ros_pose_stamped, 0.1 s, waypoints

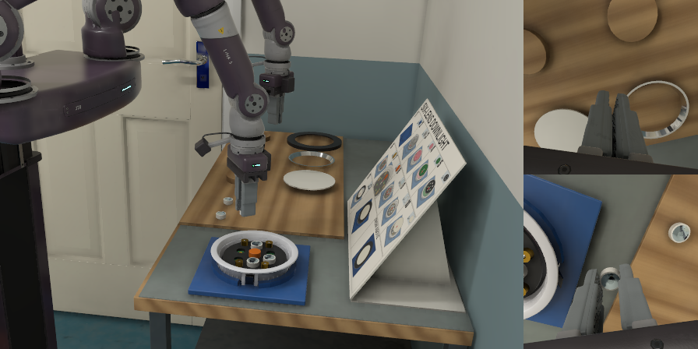R 405 76 69, 0 1 -100, -63 77 1, 20. L 353 493 140, 0 -1 -100, 33 95 -1, 7. Base. Camera 718 -951 553, -25 90 -36, 96 28 4
right_pose: {position: {x: 0.4054, y: 0.0758, z: 0.0692}, orientation: {x: -0.336, y: 0.942, z: 0.006, w: 0.000}}
right_gripper: {position: 0.0202}
left_pose: {position: {x: 0.3531, y: 0.4925, z: 0.1397}, orientation: {x: 0.165, y: 0.986, z: -0.003, w: 0.002}}
left_gripper: {position: 0.0070}
base: {forward: 0.0000, left: 0.0000, turn_left: 0.000}

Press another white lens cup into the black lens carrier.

right_pose: {position: {x: 0.4792, y: -0.0145, z: 0.0644}, orientation: {x: -0.332, y: 0.943, z: 0.004, w: 0.002}}
right_gripper: {position: 0.0159}
left_pose: {position: {x: 0.3524, y: 0.4925, z: 0.1400}, orientation: {x: 0.165, y: 0.986, z: 0.000, w: 0.000}}
left_gripper: {position: 0.0085}
base: {forward: -0.0001, left: -0.0008, turn_left: -0.001}
